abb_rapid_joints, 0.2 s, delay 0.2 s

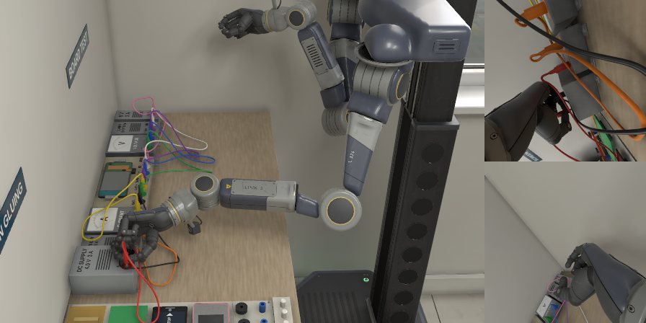R joints -79 40 51 141 -66 -78 71, 434 -195 332, 89 19 -42, 21 -98 0, 10, tips 18 29 107, 18 65 108, 7 43 74, -10 40 66, -21 39 59. L joints 51 36 -64 72 -38 -41 -4, 642 447 75, 32 90 -30, -94 33 -1, 0, tips 16 -36 106, 19 -55 110, 6 -45 63, -10 -44 56, -22 -42 51. Torso joints 614. Base. Camera 432 1468 999, -3 -83 -55, -100 3 1
T_ROB_R: MoveAbsJ [-78.6,40.3,50.7,140.7,-66.3,-78.0,71.5], vmax, fine, tool0;
T_ROB_R: g_MoveTo 10.3;
T_ROB_R: Set_thumb [17.7,29.0,106.6];
T_ROB_R: Set_index [17.8,65.3,107.7];
T_ROB_R: Set_middle [6.6,43.2,74.3];
T_ROB_R: Set_ring [-9.7,40.0,66.2];
T_ROB_R: Set_little [-21.4,39.4,59.3];
T_ROB_L: MoveAbsJ [51.1,36.0,-63.9,71.9,-37.5,-41.4,-4.2], vmax, fine, tool0;
T_ROB_L: g_MoveTo 0.0;
T_ROB_L: Set_thumb [15.8,-36.1,106.5];
T_ROB_L: Set_index [18.7,-55.3,109.5];
T_ROB_L: Set_middle [6.4,-45.4,63.2];
T_ROB_L: Set_ring [-9.9,-43.6,55.7];
T_ROB_L: Set_little [-21.8,-41.6,50.8];
Set_torso [614.5];
Set_base [0.0,0.0,0.0];

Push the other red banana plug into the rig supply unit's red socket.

T_ROB_R: MoveAbsJ [-78.4,40.5,50.6,140.3,-66.4,-77.9,71.5], vmax, fine, tool0;
T_ROB_R: Set_thumb [17.7,28.7,106.6];
T_ROB_R: Set_index [17.8,65.2,107.7];
T_ROB_R: Set_middle [6.6,43.3,74.4];
T_ROB_R: Set_little [-21.2,39.3,58.6];
T_ROB_L: MoveAbsJ [51.0,35.3,-64.5,69.2,-40.3,-39.6,-1.0], vmax, fine, tool0;
T_ROB_L: g_MoveTo 0.1;
T_ROB_L: Set_thumb [21.0,-59.9,89.5];
T_ROB_L: Set_index [24.2,-31.1,89.6];
T_ROB_L: Set_middle [6.4,-45.4,63.3];
T_ROB_L: Set_ring [-9.9,-43.7,55.6];
T_ROB_L: Set_little [-22.1,-41.5,51.0];
